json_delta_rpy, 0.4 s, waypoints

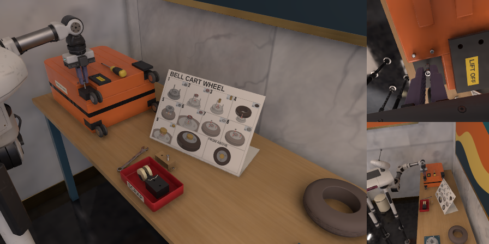R 760 121 229, 0 0 -100, 88 -48 0, 10. Base. Camera -142 -635 745, 79 28 -55, 33 -94 0

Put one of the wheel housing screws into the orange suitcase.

{"arm": {"position": {"x": 0.0, "y": 0.1, "z": -10.9}, "rotation": {"roll": 0.0, "pitch": -0.1, "yaw": 0.0}, "grip": 0.00}, "base": {"forward": 0.1, "left": 0.0, "turn_left": 0.0}}
